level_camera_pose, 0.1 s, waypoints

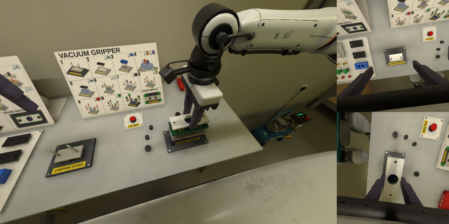R 75 319 228, 0 100 1, -24 -1 97, 49. L -402 202 164, 0 100 0, 97 0 24, 128. Base. Head -14 51. Camera 1286, 0 78 63, 100 0 0
R519580307500600501476499597049 L400551291500600500597500524128 B500500500 E500500

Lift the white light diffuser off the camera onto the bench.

R514575305500600500464499593039 E500499
